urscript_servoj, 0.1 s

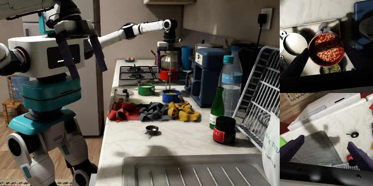R joints 139 45 -109 96 -72 88 -133, 508 -240 270, 38 0 -93, 0 100 0, 128. L joints 128 61 -119 77 106 -98 -44, 479 457 142, 0 -1 -100, 83 55 0, 101. Torso joints 335. Base. Camera 1061 -867 446, -48 83 -29, 86 50 0
servoj([2.4211, 0.7872, -1.9081, 1.6685, -1.2492, 1.5436, -2.3238]) # right
rq_move(0) # right
servoj([2.2305, 1.0726, -2.0795, 1.3511, 1.8520, -1.7137, -0.7628]) # left
rq_move(55) # left
set_torso([0.335])
set_base([0.000, 0.000, 0.0000])

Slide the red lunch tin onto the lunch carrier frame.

servoj([2.4214, 0.7883, -1.9082, 1.6696, -1.2493, 1.5436, -2.3236]) # right
servoj([2.2212, 1.0781, -2.0787, 1.3593, 1.8473, -1.7041, -0.7598]) # left
rq_move(75) # left
set_base([0.000, 0.000, 0.0001])
